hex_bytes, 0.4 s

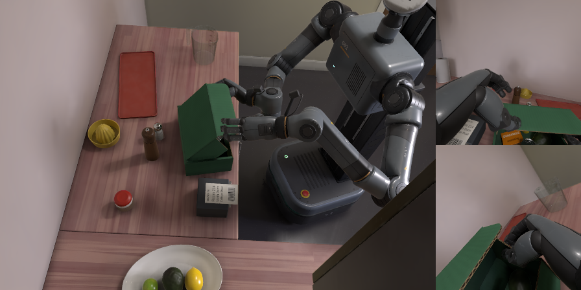R 19 999 852, -91 23 -35, -35 0 93, 0, tips 17 37 123, 24 53 123, 6 52 125, -13 53 120. L 98 881 658, -52 64 56, 84 26 47, 56, tips 17 -10 124, 27 -83 125, 6 -83 125, -16 -83 121. Base. Camera 1135, 4 84 54, 100 -5 0

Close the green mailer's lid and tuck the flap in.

800800800800800800FFF800800800800800800800800800800800800AB2817A4B6BB5ADA38688800800800800800800800800800800800800800800800
